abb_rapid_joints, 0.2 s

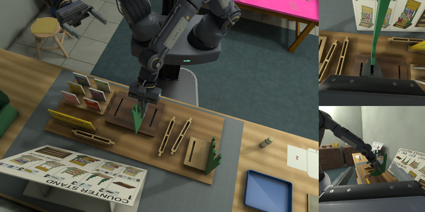R joints -35 -37 -75 117 36 73 64, 301 -339 310, 62 78 -7, 79 -61 10, 110. L joints -54 57 -20 82 -25 29 44, 541 -145 114, 51 -13 -85, -26 -96 -1, 6. Torso joints 475. Base. Camera 914 -93 874, -48 2 -88, -4 100 5
T_ROB_R: MoveAbsJ [-34.7,-37.4,-74.8,116.6,36.2,73.3,63.8], vmax, fine, tool0;
T_ROB_R: g_MoveTo 110.0;
T_ROB_L: MoveAbsJ [-53.8,56.6,-19.9,82.5,-25.0,29.2,44.4], vmax, fine, tool0;
T_ROB_L: g_MoveTo 5.6;
Set_torso [474.7];
Set_base [0.0,0.0,0.0];

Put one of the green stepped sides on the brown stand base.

T_ROB_L: MoveAbsJ [-59.4,60.3,-20.5,79.4,-23.8,31.6,49.2], vmax, fine, tool0;
T_ROB_L: g_MoveTo 0.4;
Set_base [-0.1,-0.1,0.0];
